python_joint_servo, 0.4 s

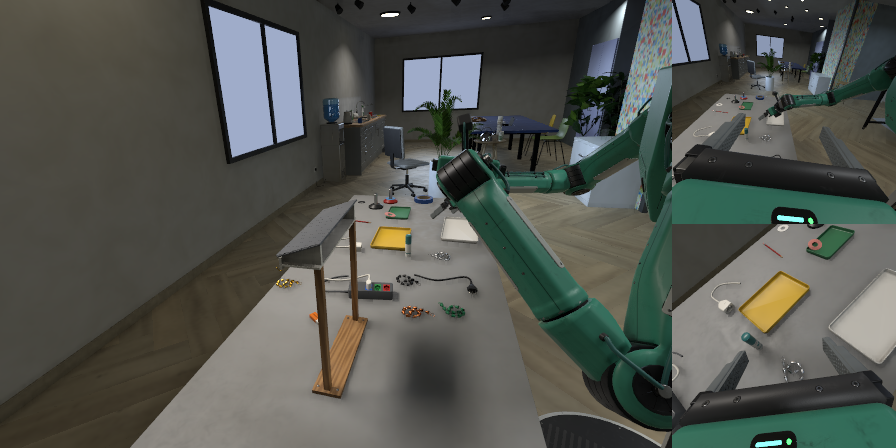R joints 37 37 -53 101 9 -76 -108, 681 -258 971, 68 -20 -71, -33 -94 -5, 110. L joints 8 38 14 126 -66 73 -45, 458 236 1270, 25 -96 -10, -97 -24 -7, 110. Torso joints 794. Base. Camera 230 1026 1433, 57 -74 -35, -80 -60 -5
right.servo_j([0.639, 0.649, -0.920, 1.756, 0.164, -1.323, -1.891])
right.gripper.move(0.110)
left.servo_j([0.139, 0.663, 0.248, 2.200, -1.159, 1.268, -0.786])
left.gripper.move(0.110)
torso.move(0.794)
base.move(0.000, 0.000, 0.000)

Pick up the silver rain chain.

right.servo_j([0.698, 0.586, -1.021, 1.699, 0.140, -1.359, -1.881])
